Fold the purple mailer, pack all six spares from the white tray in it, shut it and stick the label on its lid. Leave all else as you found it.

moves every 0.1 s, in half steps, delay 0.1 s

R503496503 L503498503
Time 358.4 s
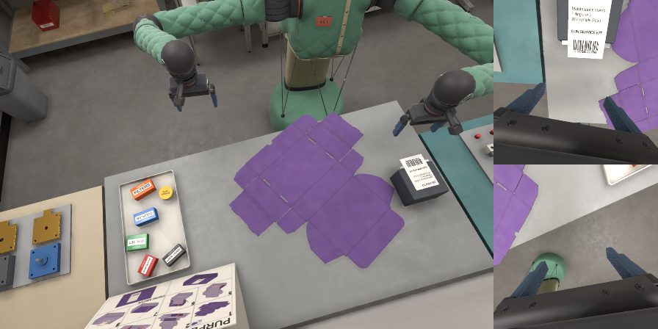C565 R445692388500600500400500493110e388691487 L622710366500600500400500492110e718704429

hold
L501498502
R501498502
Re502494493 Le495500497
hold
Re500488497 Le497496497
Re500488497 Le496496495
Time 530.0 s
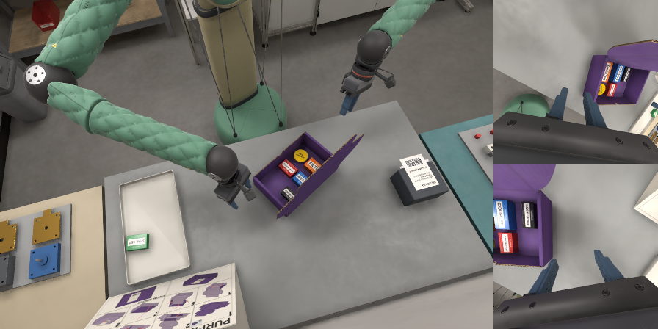C565 R477715314515598491448500415068e360637376 L569705385482592465430463439031e656639503

R378508463498474501500
R379510462500474500500
R379510462500474500500
R379510462500474500500
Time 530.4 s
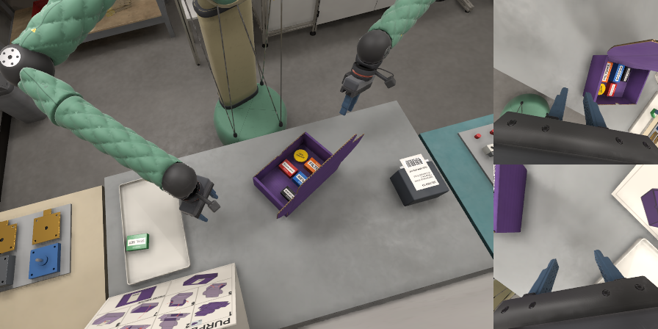C565 R451717306517598494465500406068e346630384 L569705385482592465430463439031e656639503

R381510463500474500500
R379508462498474501500
R381508463498474501500
R379508462500474500500
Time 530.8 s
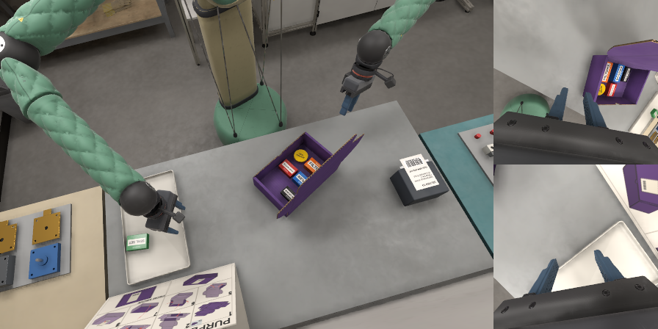C565 R426720298517598497483500401068e338625390 L569705385482592465430463439031e656639503

R379510462500474500500e495496504
R386510464498476501500e500496500
R395506467498478501500
R414504474498482501500
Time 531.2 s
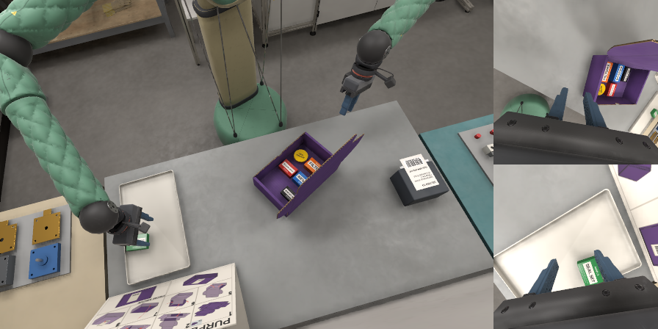C565 R401723290518598500501500400068e334621394 L569705385482592465430463439031e656639503

R440502483498486501500
R462500490500490500500
R475498495500494500500
R487496498
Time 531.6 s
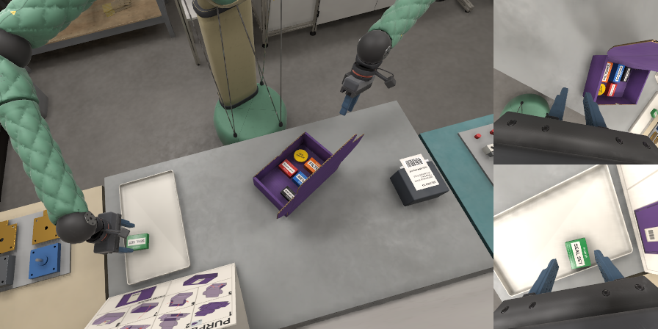C565 R389724286518598502511500401068e333621394 L569705385482592465430463439031e656639503

R496496501
hold
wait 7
R503494503
hold
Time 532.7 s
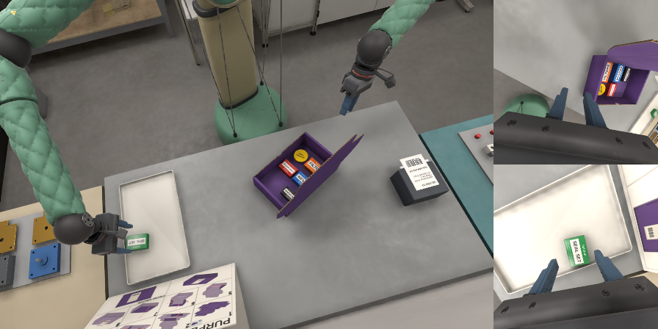C565 R388724286518598502511500401068e333621395 L569705385482592465430463439031e656639503

hold
hold
R504520502500498500500
R508542503501496502500
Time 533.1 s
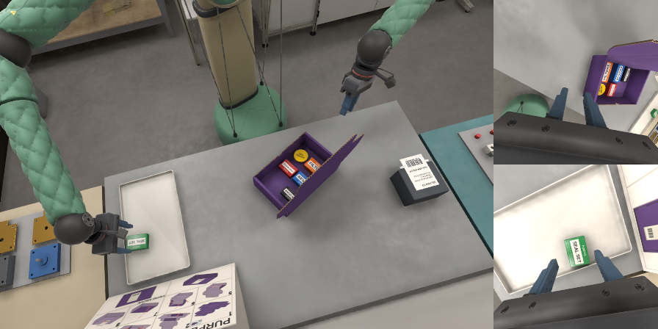C565 R388724285518598502511500401068e333621394 L569705385482592465430463439031e656639503

R508556503
R504552502
R503546503
R503534503498500501460
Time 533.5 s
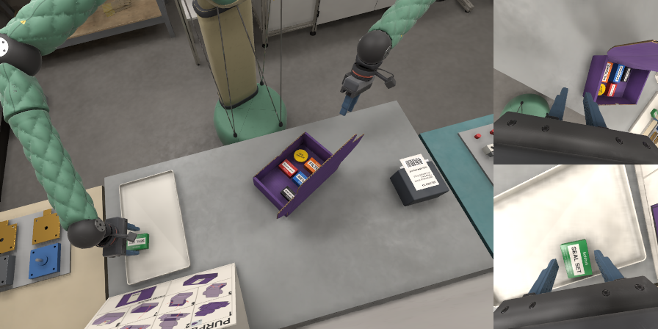C565 R390736285517598503513501401068e337627392 L569705384482592465430463439031e656639503

R501516504498500501460
R500502503498500501460
R500496503499500498460
R500496503499500498490
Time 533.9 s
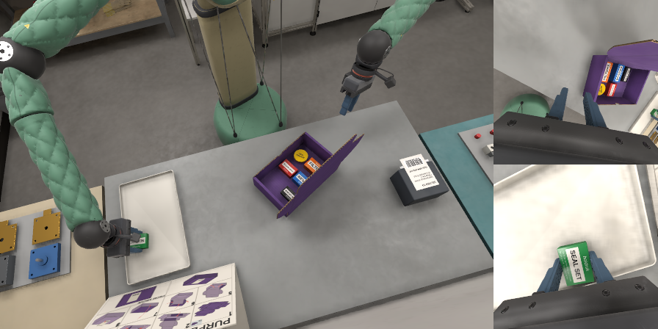C565 R390740285516599502513500401048e338629391 L569705385482592465430463439031e656639503

R500496503500500500490
R501496502500500500490
hold
R501492502
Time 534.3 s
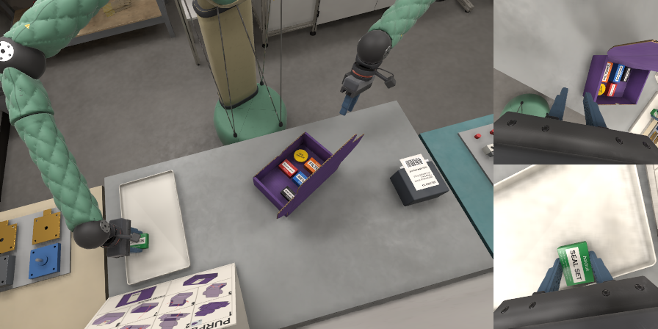C565 R390740285517599503513500401048e338629391 L569705385482592465430463439031e656639503

R501470504
R505444506
R534430518500508500500
R569432533500516500500
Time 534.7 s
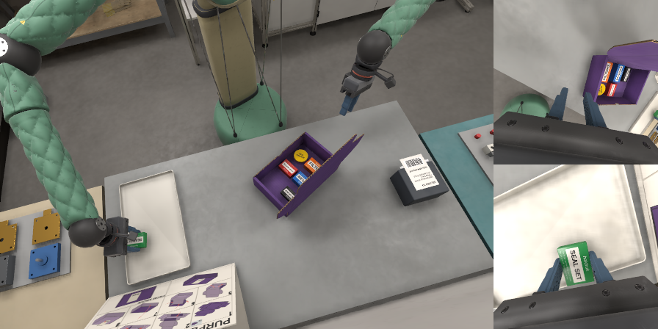C565 R391733286517598502513500401048e336627392 L569705385482592465430463439031e656639503

R595450545500522500500
R611466549500526500500e515500484
R616478551500526500500
R618478551500528500500
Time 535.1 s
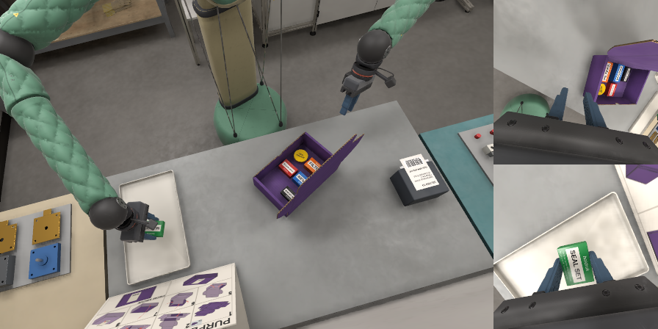C565 R411724294517599499496500400048e335623393 L569705385482592465430463439031e656639504

R617480555502528499500
R617478555502528499500
R614478552500526500500
R614476552500526500500
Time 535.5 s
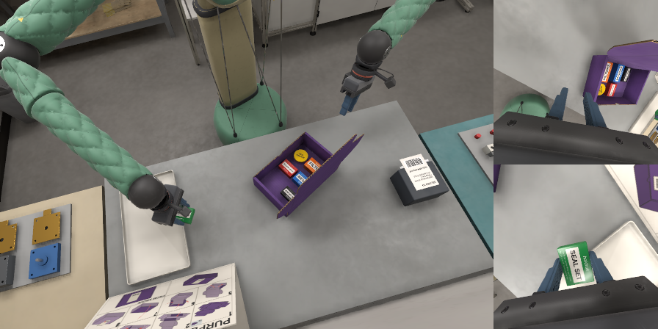C565 R435721305516599496476500403048e338624391 L569705385482592465430463439031e656639503

R618478554500528500500
R617478552500528500500e555530460
R618480554500526500500
R614478552500526500500
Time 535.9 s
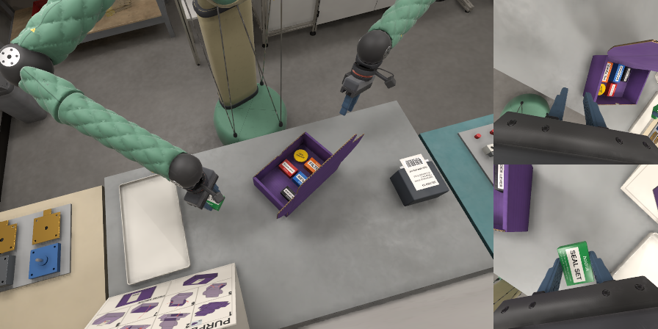C565 R460717315515599492457499410048e345630385 L569705385482592465430463439031e656639503

R615484553500528500500
R618486554499528498500
R618490554499528498500e590544457
R614494552500526500500e594542458
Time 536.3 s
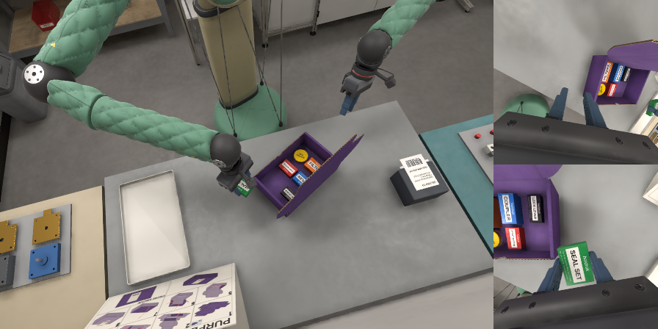C565 R484714325513599489440499420048e358637377 L569705385482592465430463439031e656639503

R606496549500524500500e595544463
R592498545500522500500e586542471
R570496535499516498500e571534478
R545496522499510498500e551522485
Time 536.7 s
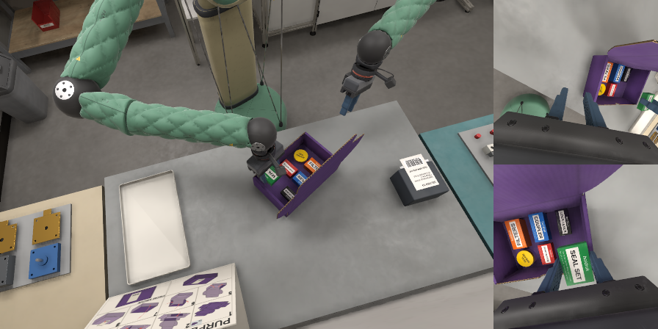C565 R505714334511599487427500431048e374644370 L569705385482592465430463439031e656639503

R520496511
R505496506500502500500
hold
hold
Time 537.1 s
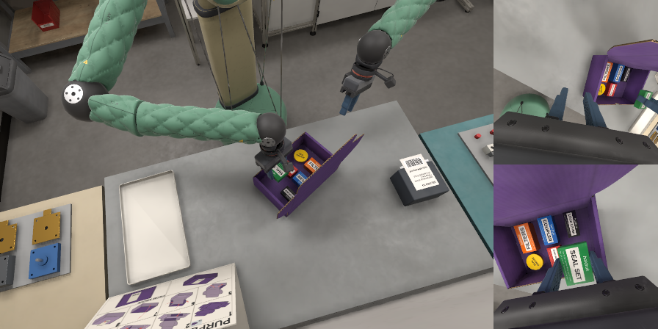C565 R509714336511598487425500434048e379646368 L569705385482592465430463439031e656639503

hold
hold
hold
hold
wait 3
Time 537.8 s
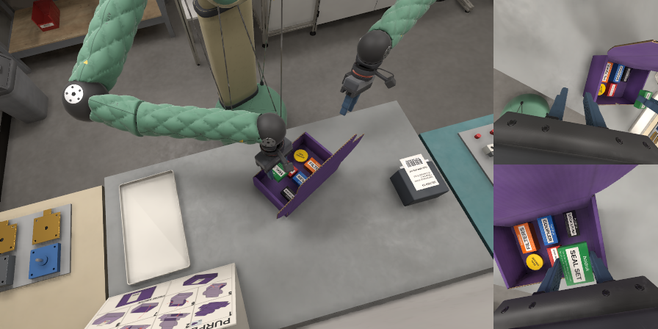C565 R509714336511598487425500434048e380647368 L569705385482592465430463439031e656639503

R500498503
hold
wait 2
R500520503
R498548504
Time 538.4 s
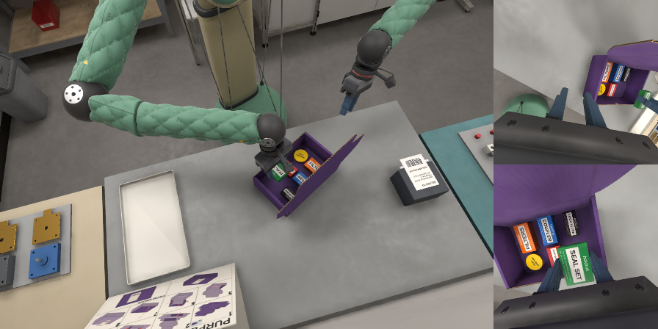C565 R509714336511598487425500434048e379647369 L569705385482592465430463439031e656639503

R497576505
R497584505
R498574504
R498558504e520524501
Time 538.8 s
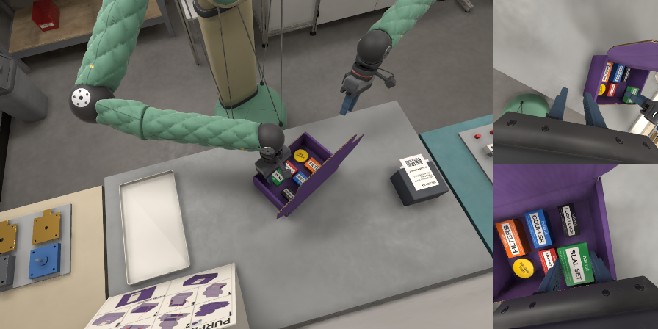C565 R509728336511599487425500434048e380652370 L569705385482592465430463439031e656639503

R500542503
R501536504500500500515
R501520504500500500512
hold
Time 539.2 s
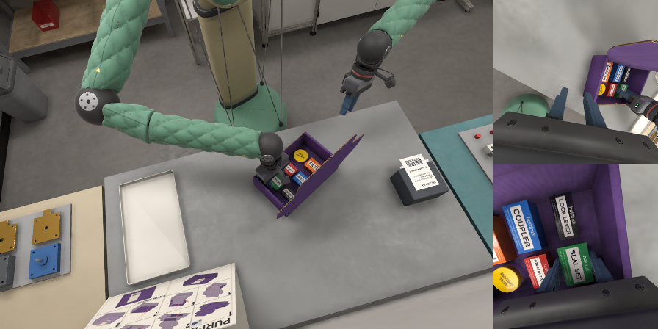C565 R509739336511599487425500434048e382656371 L569705385482592465430463439031e656639503

hold
R500492503 L503498500501500502482
R501470502 L518496481501502507500
R501442502 L537494457503506513500e495496485
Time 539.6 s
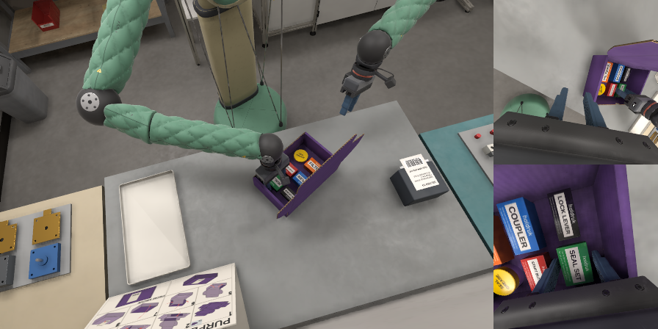C565 R509740337511599487425500434060e382657371 L569705385481592466430463439031e656639503

R503410500 L557494437506508519500e490498477
R503394497499500498467 L563492424504510523500e484506466
R494406478488500489500 L561496418507510526500
R483434462475500477500 L550496411505510527500
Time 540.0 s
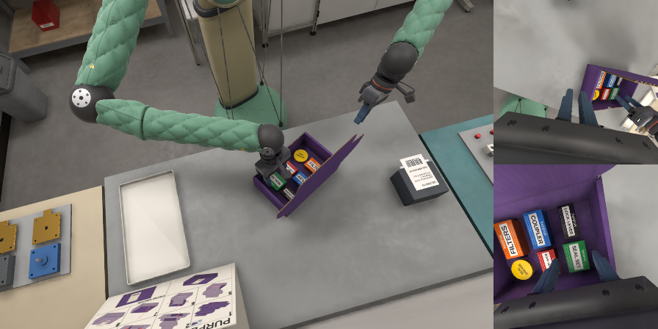C565 R509725336512598486425500434060e380650370 L579704372469590470432457441013e655639500

R474476446461500465500 L518500423503506519500
R471510446455500460500 L484504439
R473536460467500471500 L462506453
R483550478483498483500 L456508461e463510439
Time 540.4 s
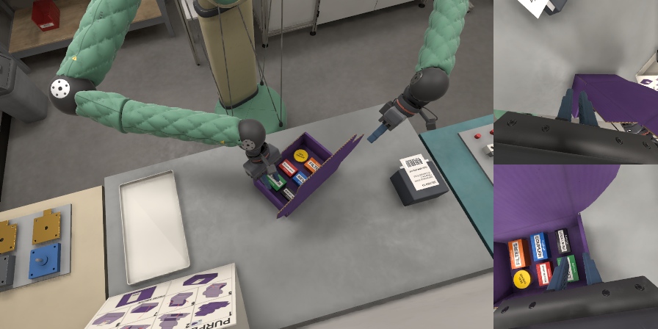C565 R505718326531588464425500434027e366647376 L584705356455586475436450442013e649643489

R495562491e510528505 L467510471
R500564497496500498500e517528501 L476506478500500500500
R501556502 L486504491
R498540504
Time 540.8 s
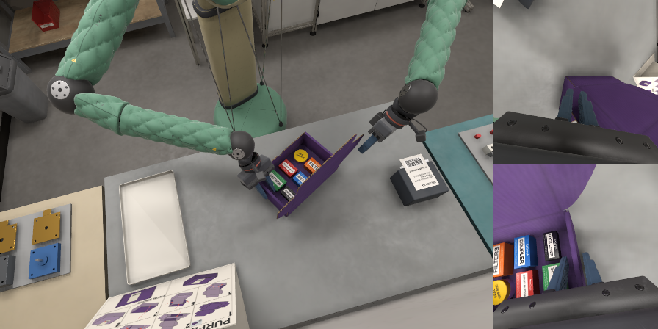C565 R502731322538582457425500434027e364652379 L576707348456586475436450442013e644644481

R500520506
hold
hold
hold
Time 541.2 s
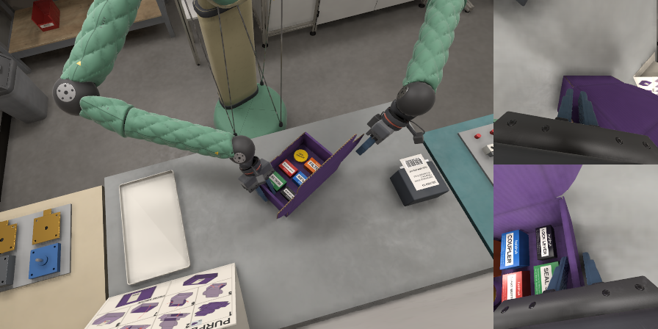C565 R502736322538582457425500434027e364654380 L575707348456586475435450442013e643644481

hold
hold
hold
hold
hold
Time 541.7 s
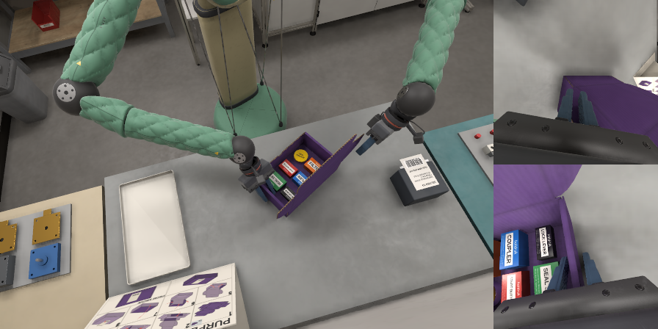C565 R502737322538582457425500434027e364654380 L575707348456586475436450442013e643644481

hold
L500494503
hold
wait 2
R503498503 L498498504499502498488
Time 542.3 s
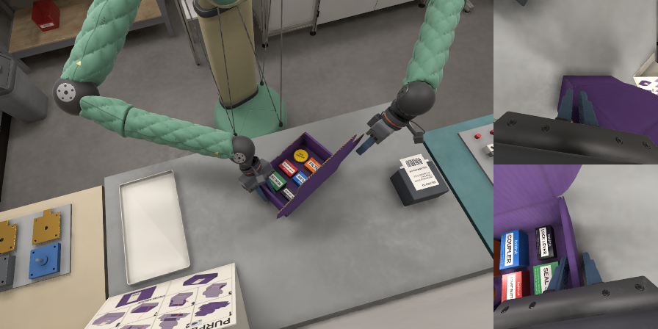C565 R502737322538582457425500434027e364654380 L575707348456586475436450442013e643644481

R503500503502500499493
R501506502 L498498504
R500510503500500500479 L498498504
R501508504 L495498510
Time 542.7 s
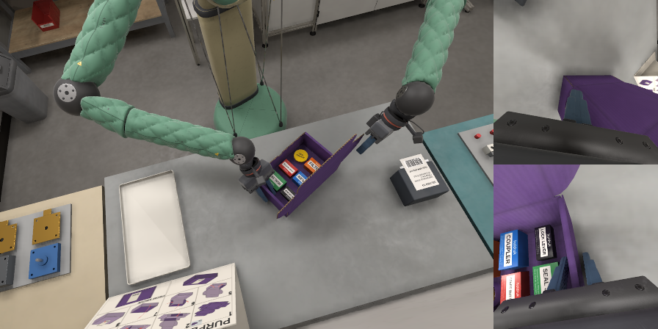C565 R502737322538582457425500434027e365655380 L575707348456586475435450443000e643644481

L489498515499498498500
L483498526496496495500
L478498532492494494500
R501506504499500498496 L474498534488490489500
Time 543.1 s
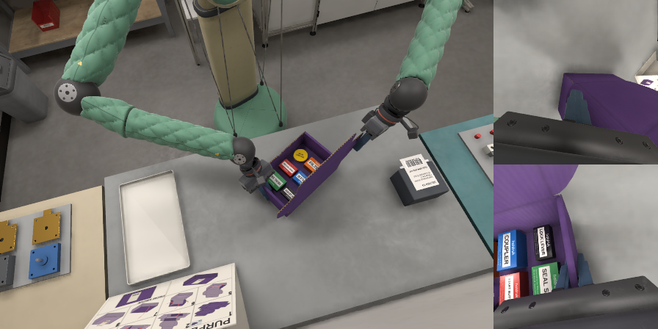C565 R502738322538582458425500434009e365655380 L572707352458587472435450443000e644644482

L468498533483486483500
L465496527477484480500
L465496520474482480500e500500500
L464496510474482480500
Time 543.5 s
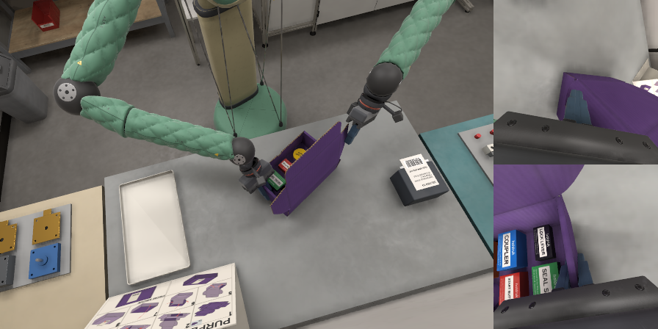C565 R502738322538582458426500433009e365655379 L566707357473586457435450443000e648643487

L462496502475482477500
L462498493482484473500
L463496487487484469500
L466494479493486464500
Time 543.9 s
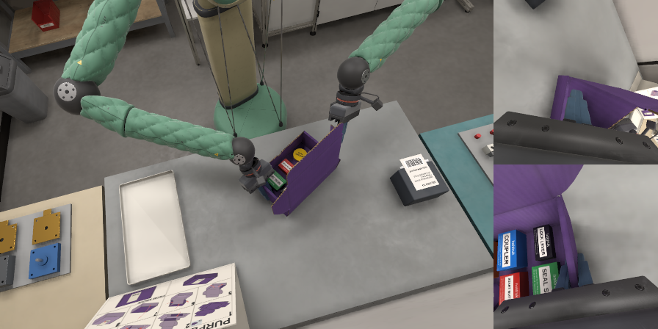C565 R502738322538582458426500433009e365655379 L559707357494581442433454442000e645646485

L467496471496488461500e444494414
L476496463501492465500
L479498457505494466500
L488496452506496468500
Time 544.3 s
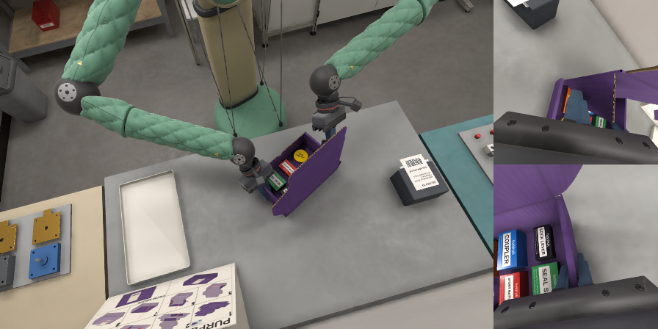C565 R502738322537582457425500434009e365655380 L554707351520578441428471437000e636645470

L498496452506498471500
L510496454507498478500e454478444
L514496461510500484500
L511496480508500491500
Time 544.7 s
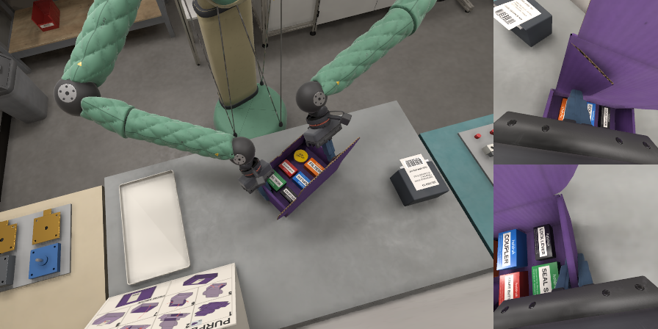C565 R502738322537583457425500434009e365655379 L553707341536576445426488434000e625641457

hold
L503496500
L498496504
L483498523504500499500
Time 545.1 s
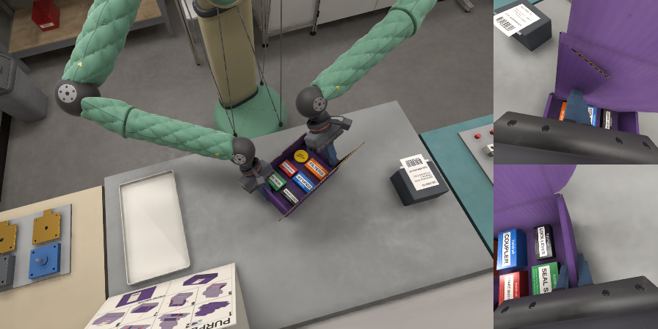C565 R502738322537583457425500434009e365655379 L554707339538576447425492434000e623639454

R504506505499498498518 L461502547507500496527e485506489
L447508573512500495500e485506489
R504504505 L445518593516500497500e488514495
R503496503 L481544594514500501500e509530519
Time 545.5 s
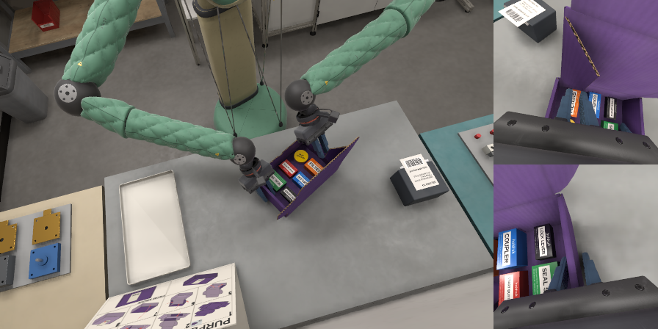C565 R502738322537583458425500434027e365655379 L546709350539578452425497434025e622639453

R503486503 L520568578508500503500e526536539
R504464505 L535574552505500503500
R503438503 L521566527
R496412495 L506562513
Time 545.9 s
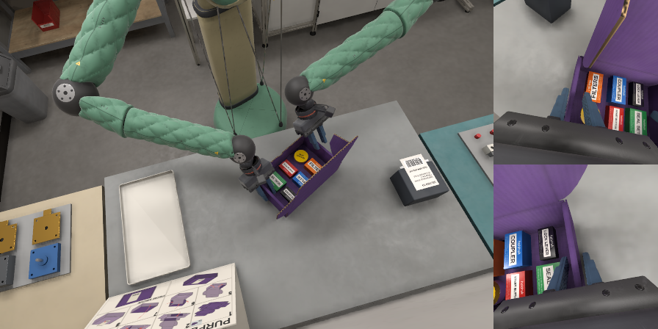C565 R502733322538582458425500434027e365654379 L549722363538582457425500434027e626645459

R491398487502500499485e491456487 L500560506e482534500
R481412472521498503500e500460484 L500550503e483526496
R474436461539496506500e512486487 L500536503e486520496
R467450447553492509500e529510485 L501522502
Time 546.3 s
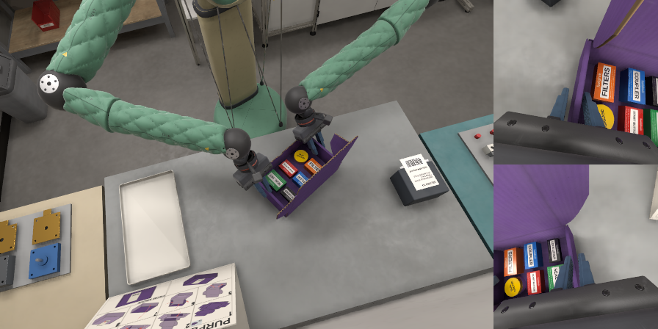C565 R499716318537586465426505433012e361645378 L549734363538582457425500434027e624651461

R461454436562490510500e548512476 L501508502
R467456425563490509500
R483460419561490506500
R512470416554488504500
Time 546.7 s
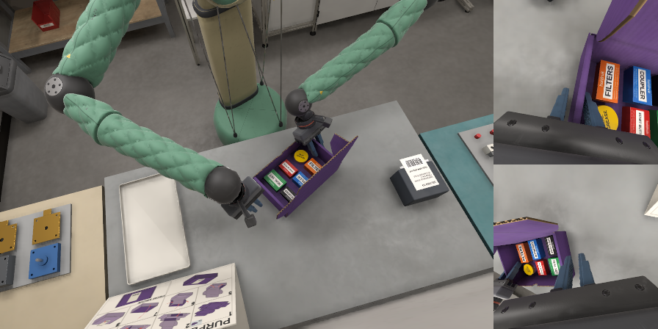C565 R492707303533594507429529436012e368645374 L549736363538582457425500434027e624653461

R539480413544486502500
R561490433533488501500
R573498468524492500500
R569506509511496501500
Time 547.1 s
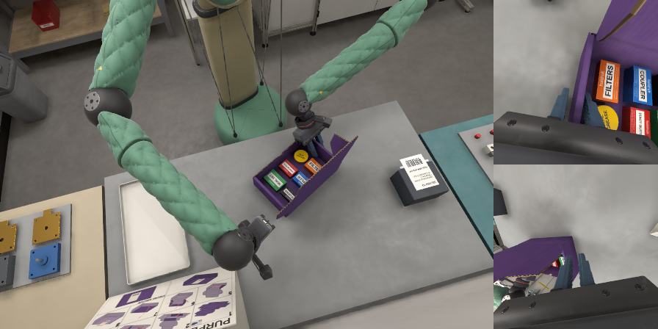C565 R500704287531587538435548442012e396648363 L549736363538582457425500434027e624653461

R560510535e562514492
R545510543e539512496
R534508536
R524504524
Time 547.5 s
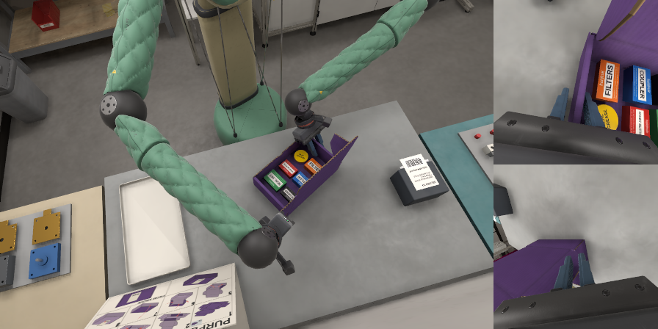C565 R512706293530586541435550442012e405650361 L549736363538582457425500434027e624653461

hold
R505498503
hold
hold
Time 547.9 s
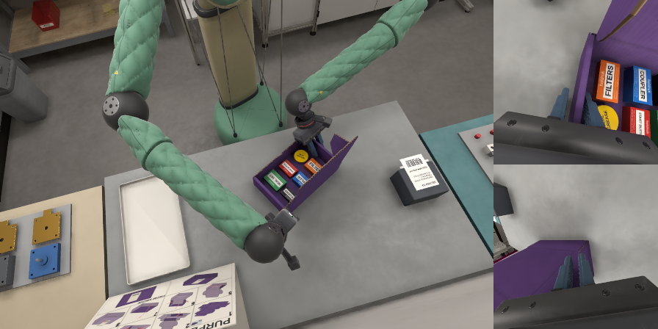C565 R515708294530586540435550442012e406651361 L549736363538582457425500434027e624653461

hold
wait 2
R498496501501502502488 L503500500
R497494503 L503504497498502501493
L503508497
